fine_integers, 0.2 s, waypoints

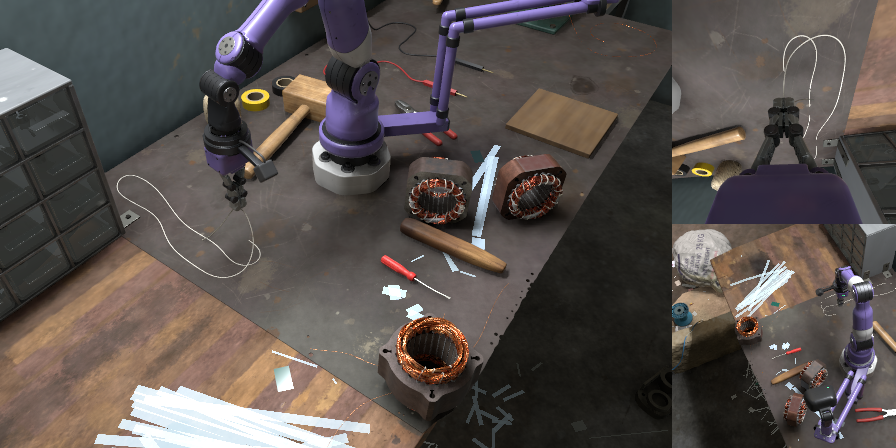R 148 -214 81, 0 0 -100, 62 -79 0, 0. Camera 872 -160 709, -71 11 -69, 15 99 0
14756,-21375,8073,-29677,-10284,32,0

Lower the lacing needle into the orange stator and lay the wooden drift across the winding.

15501,-20927,13102,-29596,-10392,-2,0
